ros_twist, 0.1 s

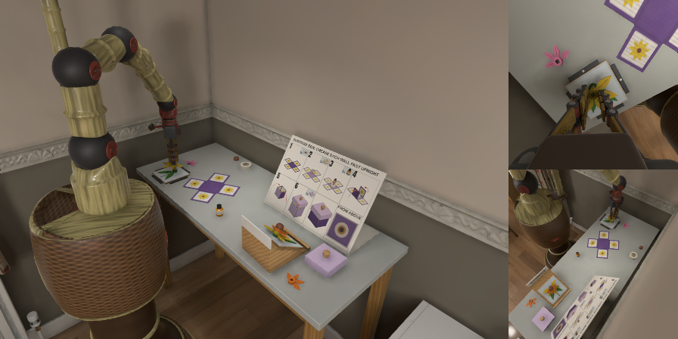R 267 491 74, -1 -1 -100, -8 -100 1, 20. Base. Camera 233 -1002 813, 24 84 -48, 96 -27 1

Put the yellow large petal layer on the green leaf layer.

twist: {linear: {x: 0.002, y: -0.004, z: -0.031}, angular: {x: 0.00, y: 0.00, z: 0.00}}
gripper: {position: 0.015}
cmd_vel: {linear: {x: 0.000, y: 0.000}, angular: {z: 0.00}}
